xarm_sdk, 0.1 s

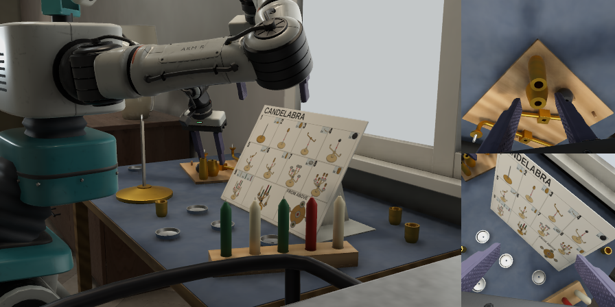R 428 -235 306, 34 19 -92, 48 -88 0, 128. L 596 253 62, 35 23 -91, -53 85 0, 57. Base. Camera -299 -1094 401, 57 80 -19, 81 -58 0
right.set_servo_cartesian([427.8, -234.8, 306.0, -179.9, -23.0, 28.6])
right.set_gripper_position(850)
left.set_servo_cartesian([596.3, 252.8, 62.2, 179.7, 24.8, -148.0])
left.set_gripper_position(377)
base.move(0.0, 0.0, 0.0)

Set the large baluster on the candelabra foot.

right.set_servo_cartesian([427.8, -234.7, 306.0, -179.9, -23.0, 28.7])
left.set_servo_cartesian([596.7, 252.5, 39.2, 179.8, 24.8, -148.0])
base.move(-0.1, 0.0, 0.0)
